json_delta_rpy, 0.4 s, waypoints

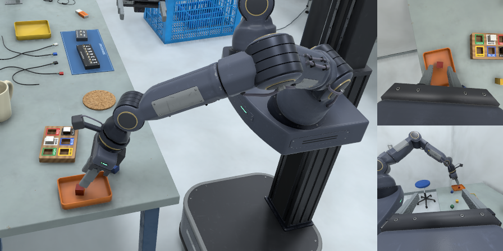R 423 -189 256, 15 98 -16, 99 -15 4, 110. L 659 219 64, 43 -13 -89, -29 -96 0, 36. Camera 767 1019 880, -31 -71 -63, -94 32 10

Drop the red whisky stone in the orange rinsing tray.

{"right": {"position": {"x": -0.4, "y": -0.1, "z": -0.1}}, "left": {"position": {"x": -32.1, "y": 9.6, "z": 64.3}, "rotation": {"roll": 0.0, "pitch": 0.1, "yaw": -0.1}, "grip": 0.63}}
